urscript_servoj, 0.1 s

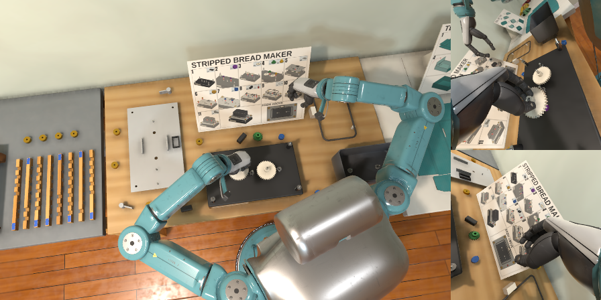R joints 104 63 -67 124 76 -85 47, 500 -242 203, 0 0 -100, 98 22 0, 26, tips 15 26 125, 24 67 126, 6 67 125. L joints 92 39 -69 122 91 -69 -1, 412 45 131, 1 0 -100, -13 99 0, 9, tips 15 -34 124, 24 -58 125, 7 -58 125. Torso joints 208. Base. Camera 183 224 1195, 28 -16 -95, -50 -86 0
servoj([1.8067, 1.1010, -1.1717, 2.1564, 1.3283, -1.4759, 0.8187]) # right
rq_move(186) # right
set_thumb([0.015, 0.026, 0.125]) # right
set_index([0.024, 0.067, 0.126]) # right
set_middle([0.006, 0.067, 0.125]) # right
servoj([1.6019, 0.6828, -1.2062, 2.1374, 1.5807, -1.2115, -0.0180]) # left
rq_move(230) # left
set_thumb([0.015, -0.034, 0.124]) # left
set_index([0.024, -0.058, 0.125]) # left
set_middle([0.007, -0.058, 0.125]) # left
set_torso([0.208])
set_base([0.000, 0.000, 0.0000])

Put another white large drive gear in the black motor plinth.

set_index([0.024, 0.068, 0.125]) # right
servoj([1.6102, 0.6794, -1.2201, 2.1586, 1.5408, -1.2212, 0.0119]) # left
rq_move(255) # left
set_thumb([0.015, -0.042, 0.122]) # left
set_index([0.024, -0.055, 0.124]) # left
set_middle([0.006, -0.051, 0.122]) # left
set_base([0.000, 0.000, -0.0002])
